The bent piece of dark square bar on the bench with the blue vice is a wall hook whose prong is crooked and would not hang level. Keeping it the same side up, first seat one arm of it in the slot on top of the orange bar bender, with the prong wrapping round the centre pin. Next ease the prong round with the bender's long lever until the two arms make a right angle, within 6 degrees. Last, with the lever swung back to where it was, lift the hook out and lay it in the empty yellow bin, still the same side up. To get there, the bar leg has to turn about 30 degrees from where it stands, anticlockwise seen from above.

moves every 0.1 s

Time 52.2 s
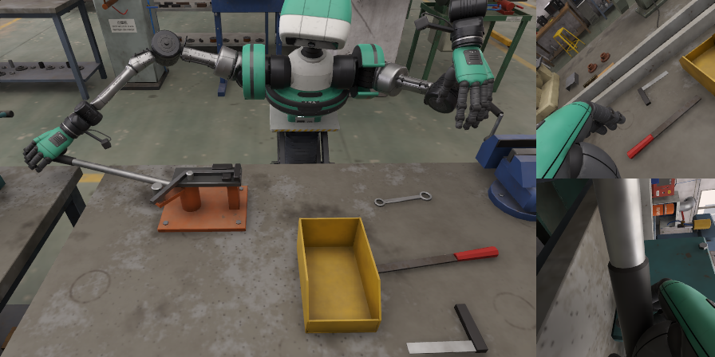C539 R322663464429570506479487403029t514521625i521565625m504565625r488565622l472567609e413597538 L605594427500600499499501600096t515512623i521394624m504394625r487393622l472396602e635614490

hold
hold
hold
hold
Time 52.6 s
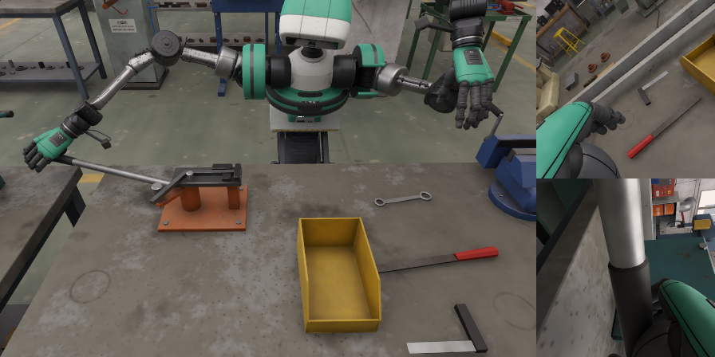C539 R321663464429570506479487403029t514521625i521565625m504565625r488565622l472567609e413597538 L605594427500600499499501600096t515512623i521394624m504394625r487393622l472396602e635614490

hold
hold
hold
hold
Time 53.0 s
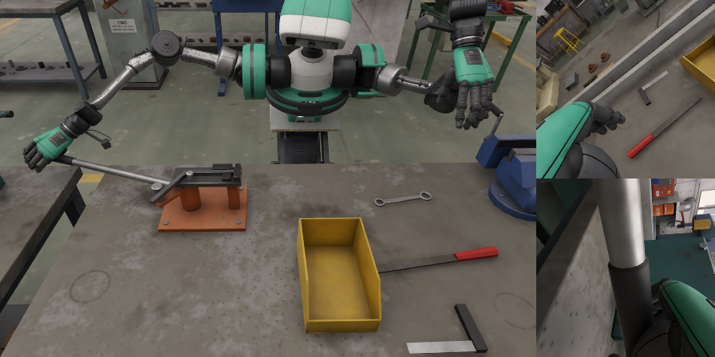C539 R321663464429570506479487403029t514521625i521565625m504565625r488565622l472567609e413597538 L605594427500600499499501600096t515512623i521394624m504394625r487393622l472396602e635614490

hold
hold
hold
hold
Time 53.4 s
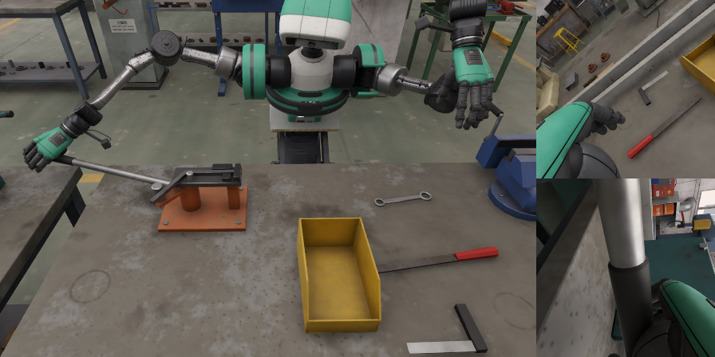C539 R321663464429570506479487403029t514521625i521565625m504565625r488565622l472567609e413597538 L605594427500600499499501600096t515512623i521394624m504394625r487393622l472396602e635614490

hold
hold
hold
hold
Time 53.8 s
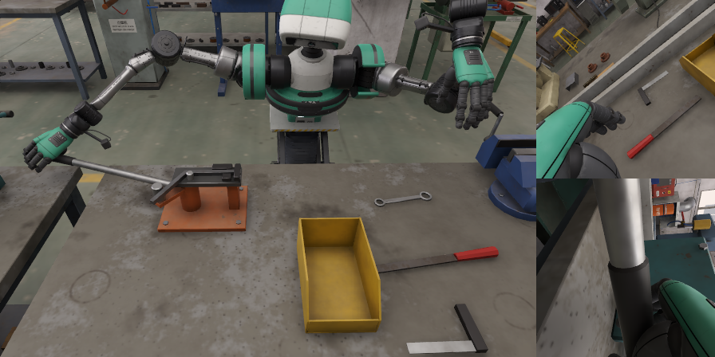C539 R321663464429570506479487403029t514521625i521565625m504565625r488565622l472567609e413597538 L605594427500600499499501600096t515512623i521394624m504394625r487393622l472396602e635614490

hold
hold
Rt503533492
hold
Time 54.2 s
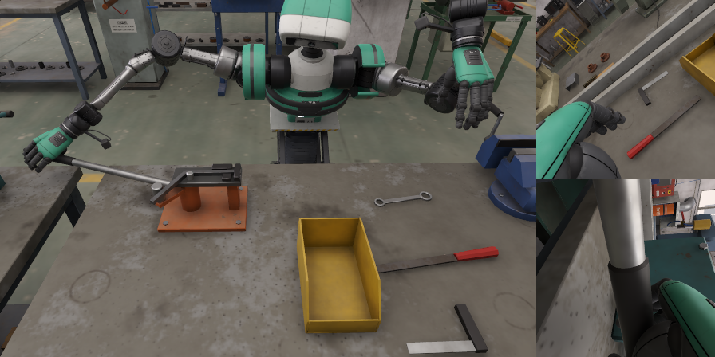C539 R321663464429570506479487403029t514521625i521565625m504565625r488565622l472567609e413597538 L605594427500600499499501600096t515512623i521394624m504394625r487393622l472396602e635614490

hold
hold
hold
hold
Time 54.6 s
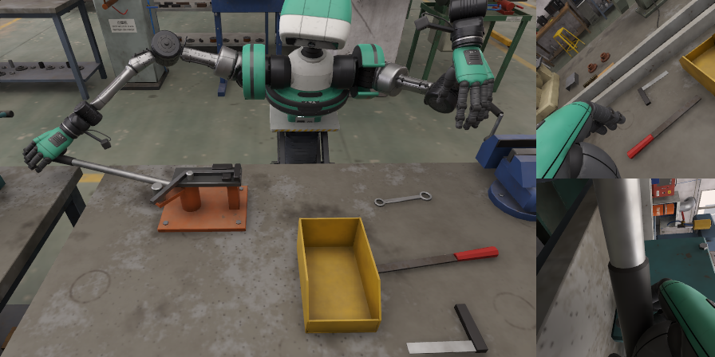C539 R321663464429570506479487403029t514521625i521565625m504565625r488565622l472567609e413597538 L605594427500600499499501600096t515512623i521394624m504394625r487393622l472396602e635614490

hold
hold
hold
hold
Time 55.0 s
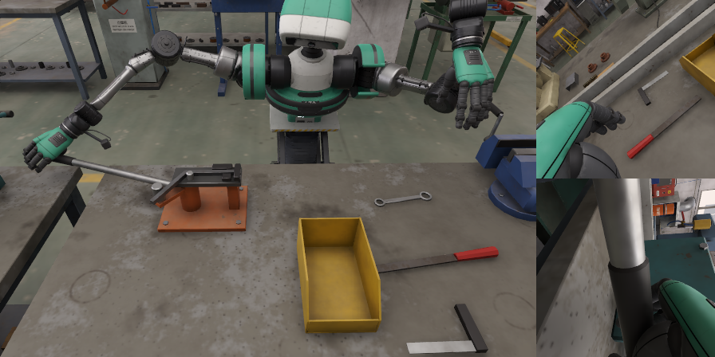C539 R321663464429570506479487403028t514521625i521565625m504565625r488565622l472567609e413597538 L605594427500600499499501600096t515512623i521394624m504394625r487393622l472396602e635614490

hold
hold
hold
hold
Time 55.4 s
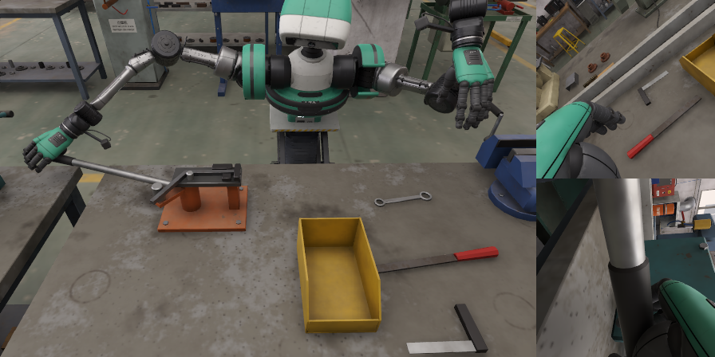C539 R321663464429570506479487403028t514521625i521565625m504565625r488565622l472567609e413597538 L605594427500600499499501600096t515512623i521394624m504394625r487393622l472396602e635614490

hold
hold
hold
hold
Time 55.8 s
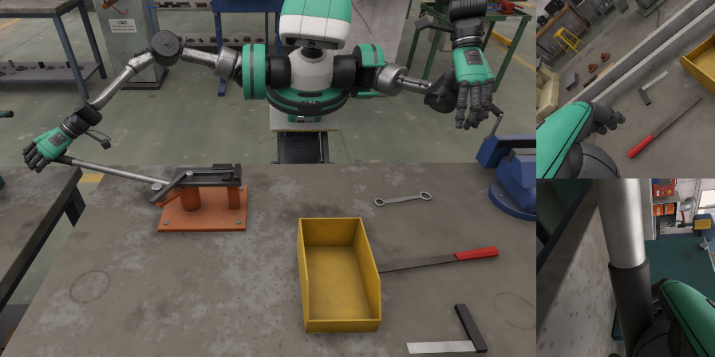C539 R321663464429570506478487403028t514521625i521565625m504565625r488565622l472567609e413597538 L605594427500600499499501600096t515512623i521394624m504394625r487393622l472396602e635614490

hold
hold
hold
hold
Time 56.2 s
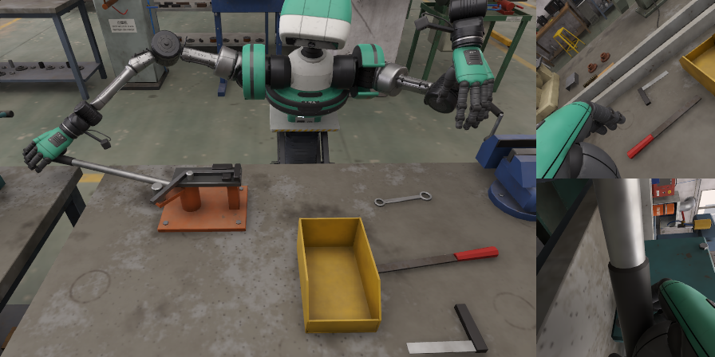C539 R321663464429570506478487403028t514521625i521565625m504565625r488565622l472567609e413597538 L605594427500600499499501600096t515512623i521394624m504394625r487393622l472396602e635614490

hold
hold
hold
hold
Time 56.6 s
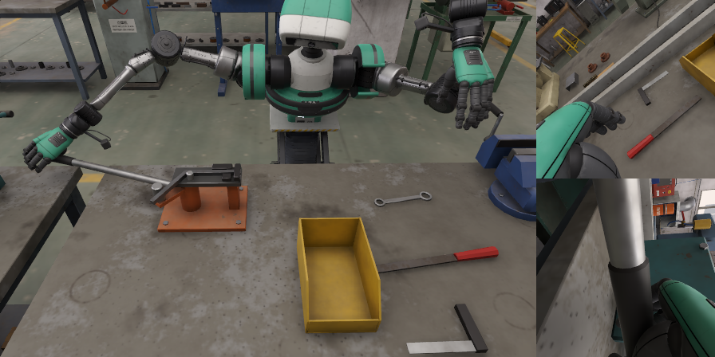C539 R321663464429570506478487403028t514521625i521565625m504565625r488565622l472567609e413597538 L605594427500600499499501600096t515512623i521394624m504394625r487393622l472396602e635614490

hold
hold
hold
hold
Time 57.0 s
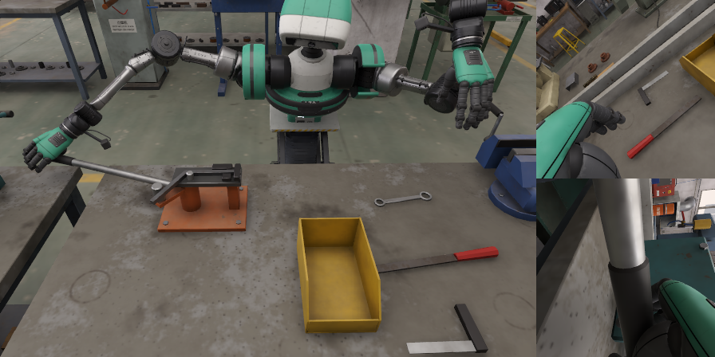C539 R321663464429570506478487403028t514521625i521565625m504565625r488565622l472567609e413597538 L605594427500600499499501600096t515512623i521394624m504394625r487393622l472396602e635614490

R502501485t504532493
hold
L498503493
hold
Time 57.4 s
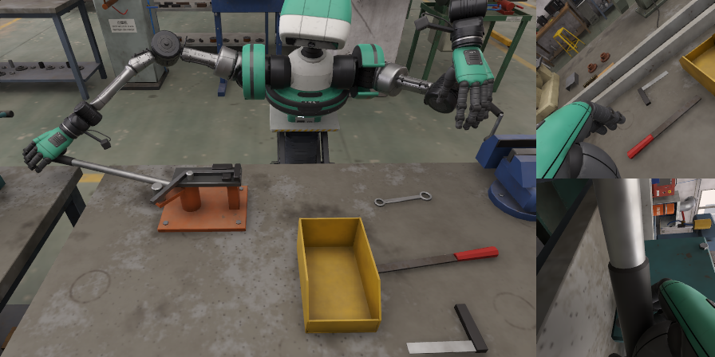C539 R321663464429570506478487403028t513521625i521565625m504565625r488565622l472567609e413597538 L605594427500600499499501600096t515512623i521394624m504394625r487393622l472396602e635614490

hold
hold
hold
hold
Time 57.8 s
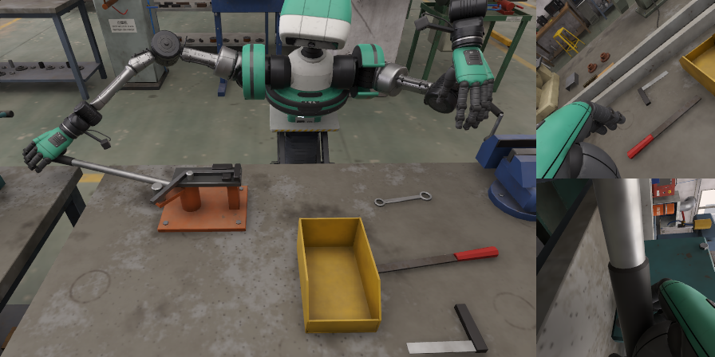C539 R321663464429570506478487403028t513521625i521565625m504565625r488565622l472567609e413597538 L605594427500600499499501600096t515512623i521394624m504394625r487393622l472396602e635614490

hold
hold
R502500485
hold
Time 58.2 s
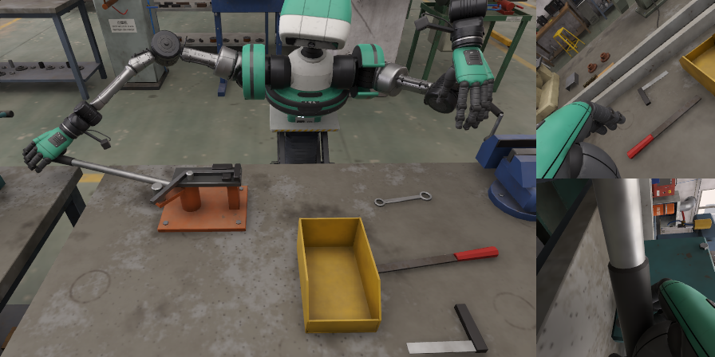C539 R321663464429570506478487403028t513521625i521565625m504565625r488565622l472567609e413597538 L605594427500600499499501600096t515512623i521394624m504394625r487393622l472396602e635614490

hold
hold
hold
hold
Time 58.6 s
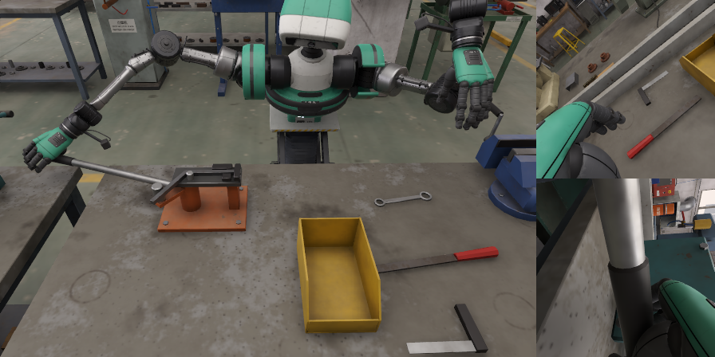C539 R321663464429570506478487403028t514521625i521565625m504565625r488565622l472567609e413597538 L605594427500600499499501600096t515512623i521394624m504394625r487393622l472396602e635614490

R502501484
Rt505532492
hold
hold
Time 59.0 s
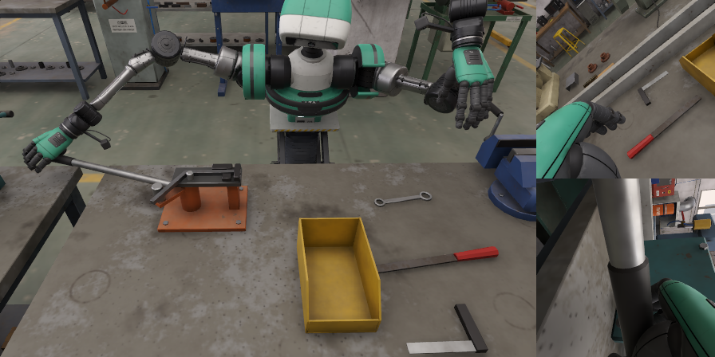C539 R321663464429570506478487403028t514521625i521565625m504565625r488565622l472567609e413597538 L605594427500600499499501600096t515512623i521394624m504394625r487393622l472396602e635614490

Rt504532493
hold
hold
hold
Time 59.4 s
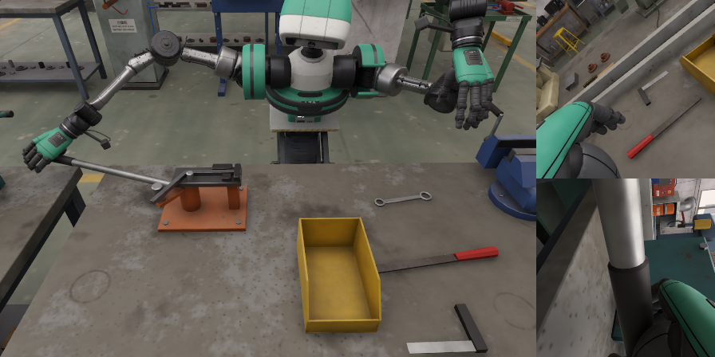C539 R321663464429570506478487403029t514521625i521565625m504565625r488565622l472567609e413597538 L605594427500600499499501600096t515512623i521394624m504394625r487393622l472396602e635614490

hold
hold
hold
hold
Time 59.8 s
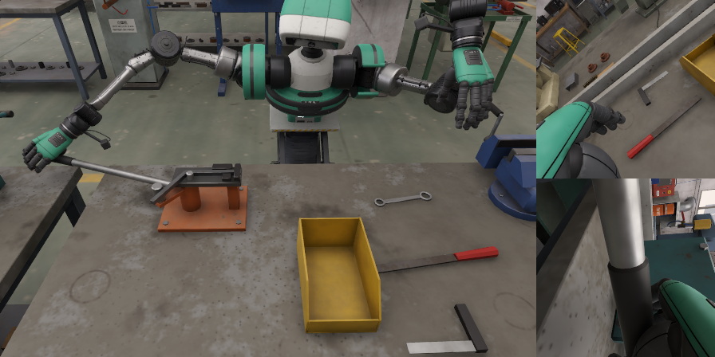C539 R321663464429570506479487403029t514521625i521565625m504565625r488565622l472567609e413597538 L605594427500600499499501600096t515512623i521394624m504394625r487393622l472396602e635614490

hold
hold
hold
hold
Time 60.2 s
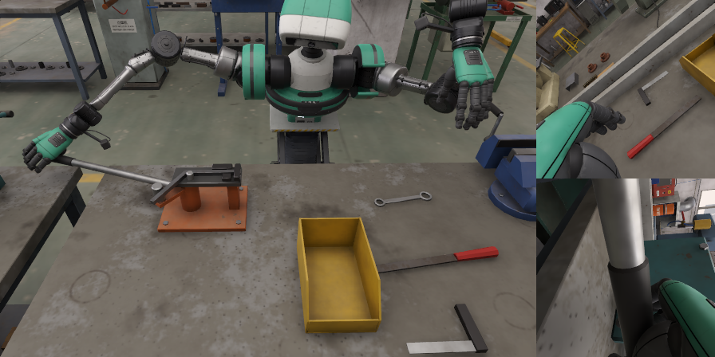C539 R321663464429570506479487403029t514521625i521565625m504565625r488565622l472567609e413597537 L605594427500600499499501600096t515512623i521394624m504394625r487393622l472396602e635614490

R502500484
hold
hold
R502501485501502500500
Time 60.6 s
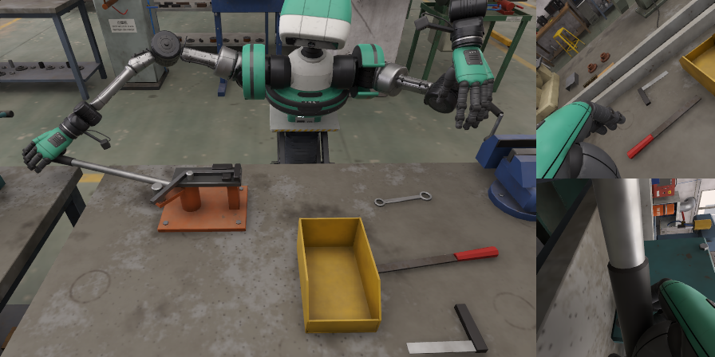C539 R321663464429570506479487403029t514521625i521565625m504565625r488565622l472567609e413597537 L605594427500600499499501600096t515512623i521394624m504394625r487393622l472396602e635614490

hold
R502501485
hold
hold
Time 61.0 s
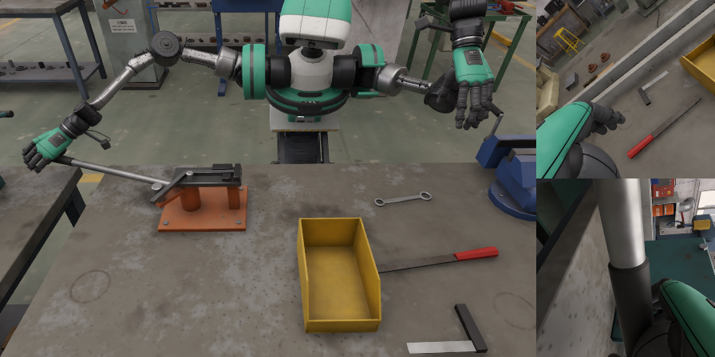C539 R321663464429570506479487403029t514521625i521565625m504565625r488565622l472567609e413597538 L605594427500600499499501600096t515512623i521394624m504394625r487393622l472396602e635614490

R502501484
hold
hold
hold
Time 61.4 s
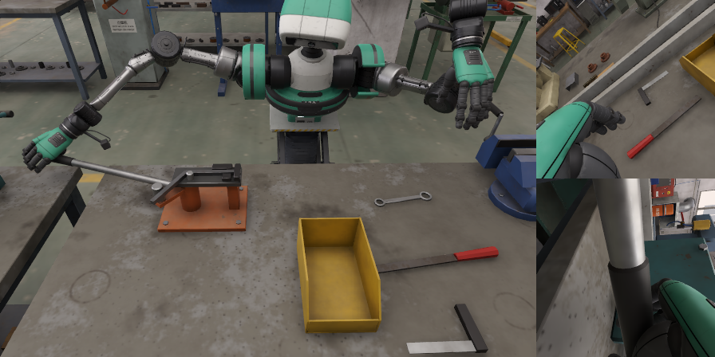C539 R321663464429570506479487403029t514521625i521565625m504565625r488565622l472567609e413598538 L605594427500600499499501600096t515512623i521394624m504394625r487393622l472396602e635614490

Rt503533492
hold
hold
hold
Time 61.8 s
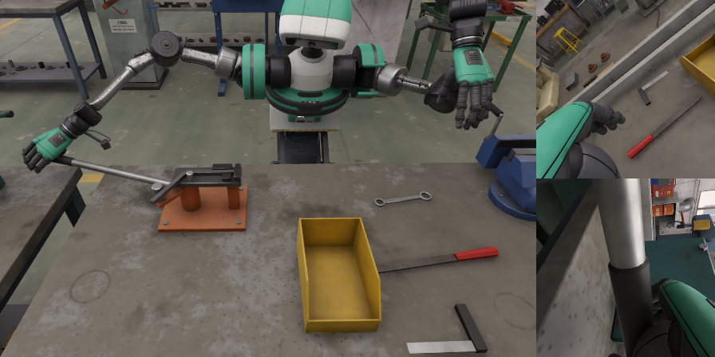C539 R321663463429570506479487403029t514521625i521565625m504565625r488565622l472567609e413598538 L605594427500600499499501600096t515512623i521394624m504394625r487393622l472396602e635614490

hold
hold
hold
hold
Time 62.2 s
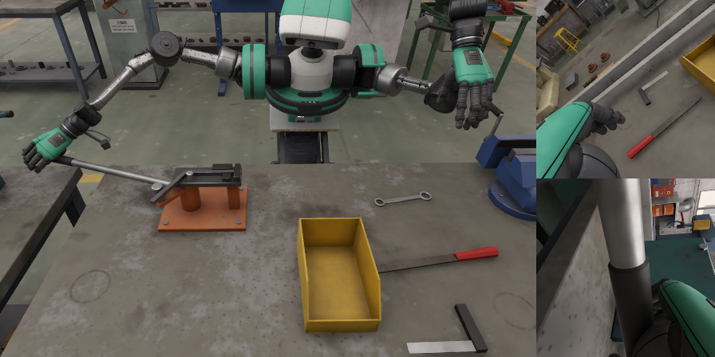C539 R321663463429570506479486403029t514521625i521565625m504565625r488565622l472567609e413598538 L605594427500600499499501600096t515512623i521394624m504394625r487393622l472396602e635614490

hold
hold
hold
hold
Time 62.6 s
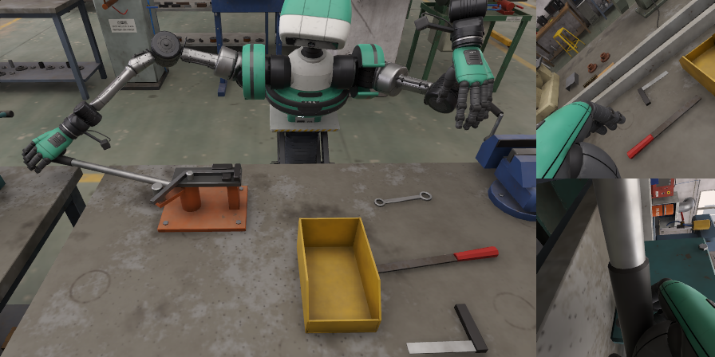C539 R321663463429570506479486403029t513521625i521565625m504565625r488565622l472567609e413598538 L605594427500600499499501600096t515512623i521394624m504394625r487393622l472396602e635614490

hold
Rt504532493
hold
hold
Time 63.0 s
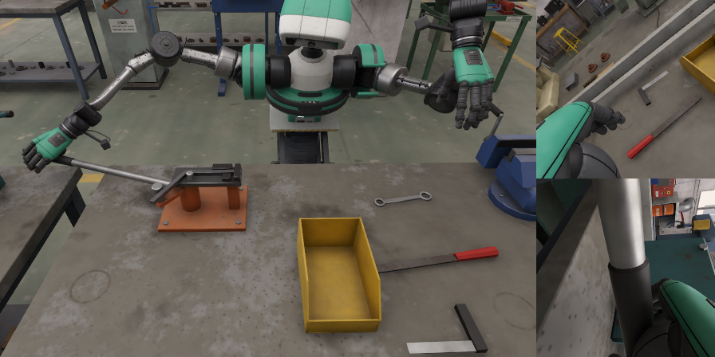C539 R321663463429570506479486403029t513521625i521565625m504565625r488565622l472567609e413598538 L605594427500600499499501600096t515512623i521394624m504394625r487393622l472396602e635614490

R502500484
hold
hold
hold
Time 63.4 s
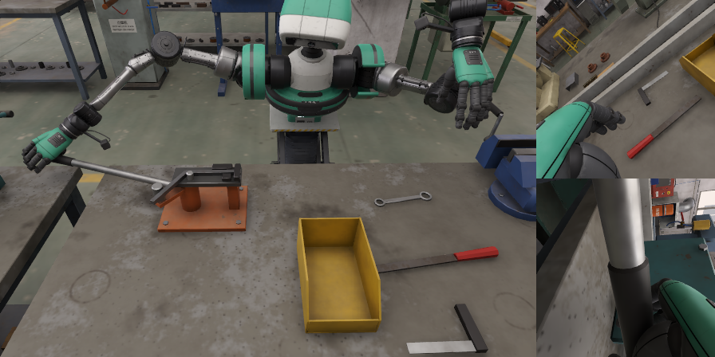C539 R321663463429570506479486403029t514521625i521565625m504565625r488565622l472567609e413598538 L605594427500600499499501600096t515512623i521394624m504394625r487393622l472396602e635614490

hold
hold
R502501484502502500500
hold
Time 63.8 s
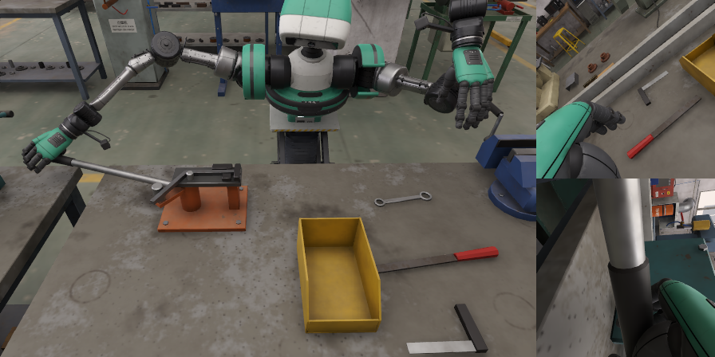C539 R321663463429570506479486403029t514521625i521565625m504565625r488565622l472567609e413598538 L605594427500600499499501600096t515512623i521394624m504394625r487393622l472396602e635614490

hold
hold
hold
hold
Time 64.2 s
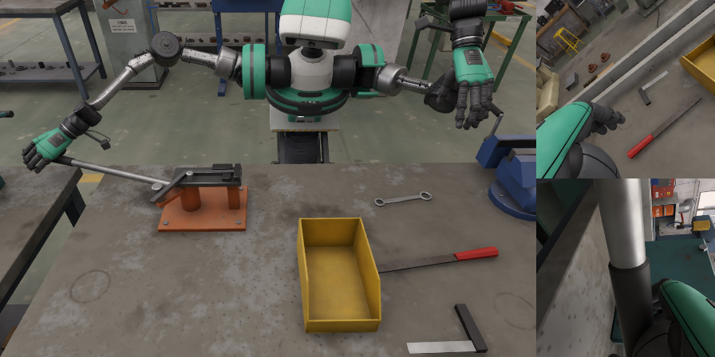C539 R321663463429570506479487403029t514521625i521565625m504565625r488565622l472567609e413598538 L605594427500600499499501600096t515512623i521394624m504394625r487393622l472396602e635614490

hold
hold
hold
hold
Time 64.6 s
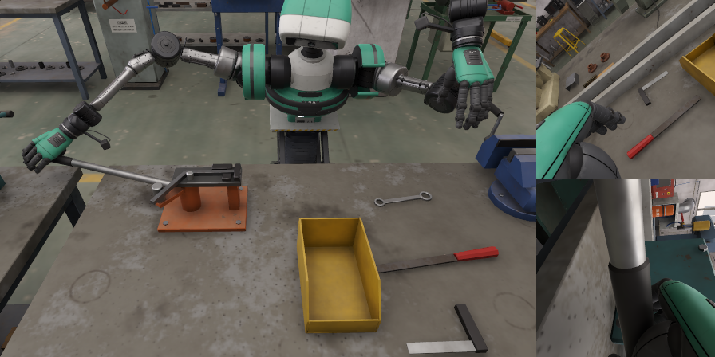C539 R321663463429570506479487403029t514521625i521565625m504565625r488565622l472567609e413598538 L605594427500600499499501600096t515512623i521394624m504394625r487393622l472396602e635614490

hold
hold
hold
hold
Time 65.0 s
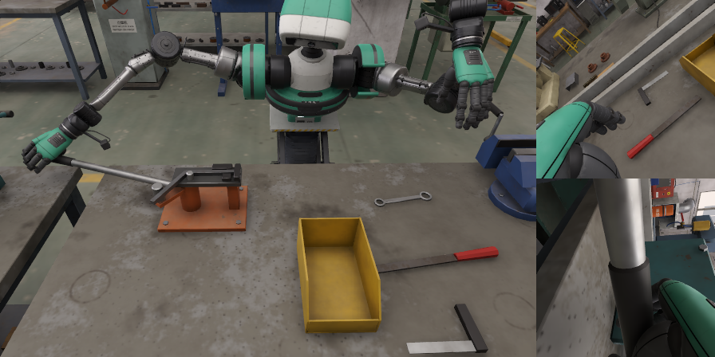C539 R321663463429570506479487403029t514521625i521565625m504565625r488565622l472567609e413598538 L605594427500600499499501600096t515512623i521394624m504394625r487393622l472396602e635614490

hold
hold
R502500484
Rt503533492
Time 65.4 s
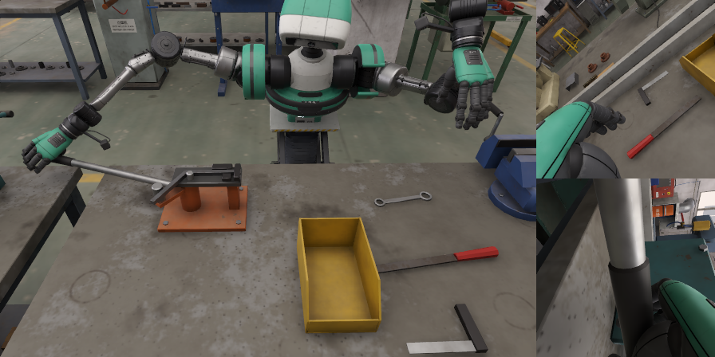C539 R321663463429570506479487403029t514521625i521565625m504565625r488565622l472567609e413598537 L605594427500600499499501600096t515512623i521394624m504394625r487393622l472396602e635614490

hold
hold
hold
hold
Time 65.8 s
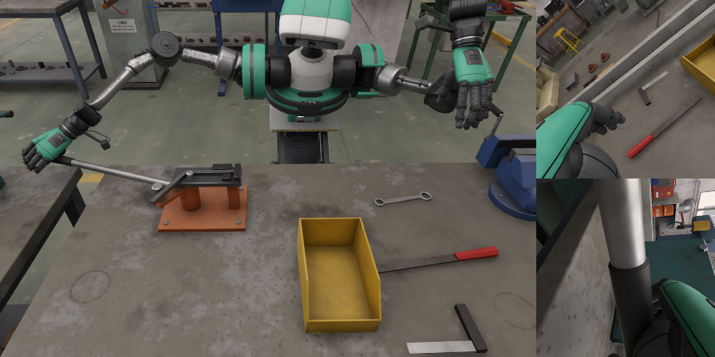C539 R321663463429570506479487403029t514521625i521565625m504565625r488565622l472567609e413598537 L605594427500600499499501600096t515512623i521394624m504394625r487393622l472396602e635614490

hold
hold
hold
hold
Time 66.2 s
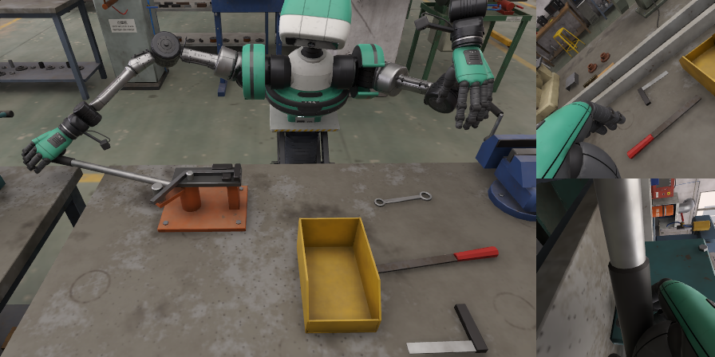C539 R321663463429570506479487403029t514521625i521565625m504565625r488565622l472567609e413598537 L605594427500600499499501600096t515512623i521394624m504394625r487393622l472396602e635614490

hold
hold
hold
hold
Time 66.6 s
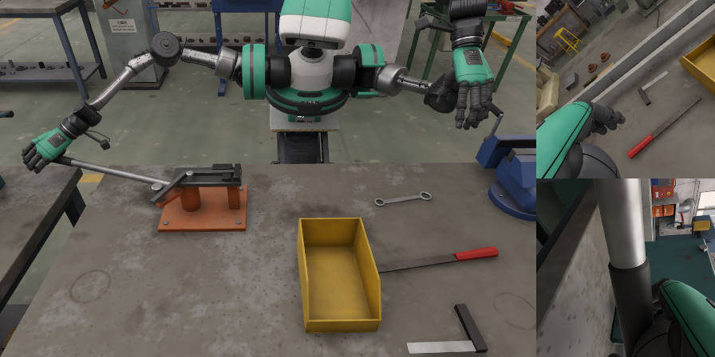C539 R321663463429570506479487403029t514521625i521565625m504565625r488565622l472567609e413598537 L605594427500600499499501600096t515512623i521394624m504394625r487393622l472396602e635614490

R502500484
hold
hold
hold
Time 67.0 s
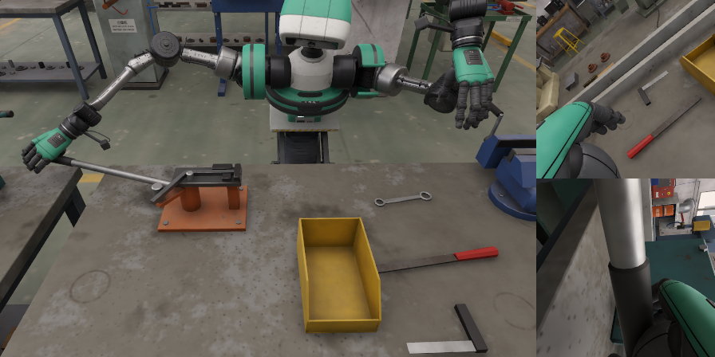C539 R321663463429570506479487403029t514521625i521565625m504565625r488565622l472567609e413598537 L605594427500600499499501600096t515512623i521394624m504394625r487393622l472396602e635614490

hold
hold
hold
hold
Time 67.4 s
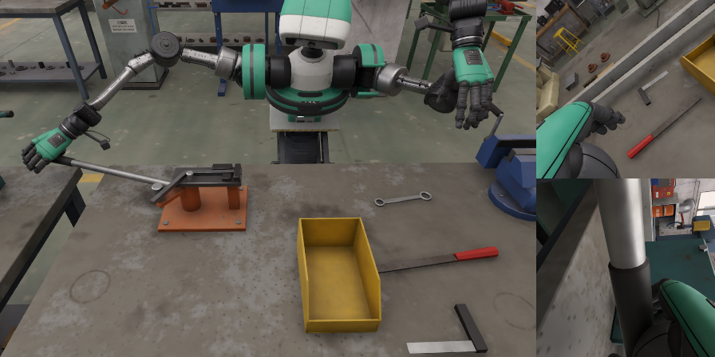C539 R321663463429570506479487403029t514521625i521565625m504565625r488565622l472567609e413598537 L605594427500600499499501600096t515512623i521394624m504394625r487393622l472396602e635614490

hold
hold
R502500484
hold
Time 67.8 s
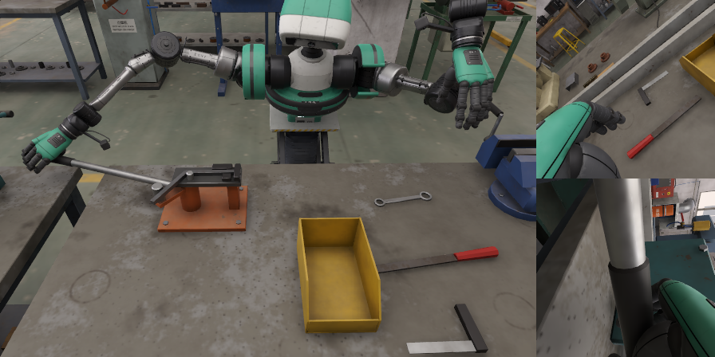C539 R321663463429570506479487403029t514521625i521565625m504565625r488565622l472567609e413598537 L605594427500600499499501600096t515512623i521394624m504394625r487393622l472396602e635614490

R502500484501502500500
hold
hold
hold
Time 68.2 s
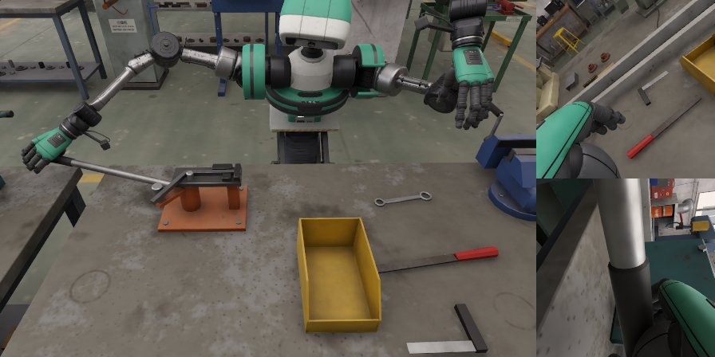C539 R321663463428570505479486403029t514521625i521565625m504565625r488565622l472567609e413598538 L605594427500600499499501600096t515512623i521394624m504394625r487393622l472396602e635614490

hold
hold
hold
hold
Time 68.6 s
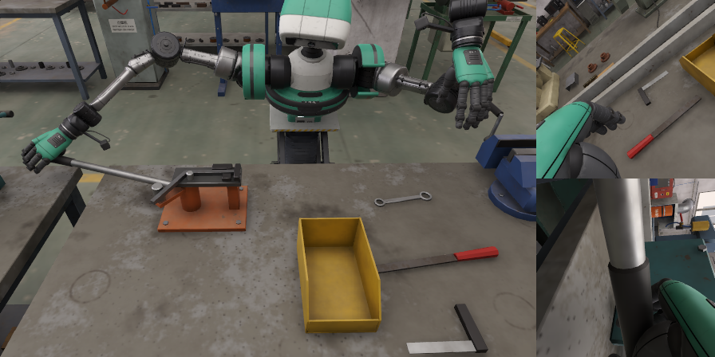C539 R321663463428570505479486403029t514521625i521565625m504565625r488565622l472567609e413598538 L605594427500600499499501600096t515512623i521394624m504394625r487393622l472396602e635614490

hold
hold
hold
R502500484
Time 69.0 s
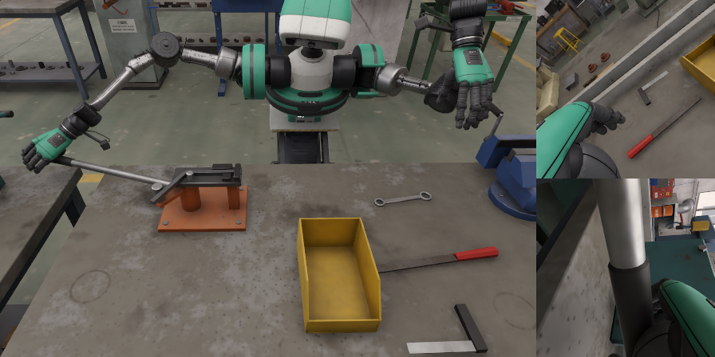C539 R321663463428570505479486403029t514521625i521565625m504565625r488565622l472567609e413598538 L605594427500600499499501600096t515512623i521394624m504394625r487393622l472396602e635614490

hold
hold
hold
hold
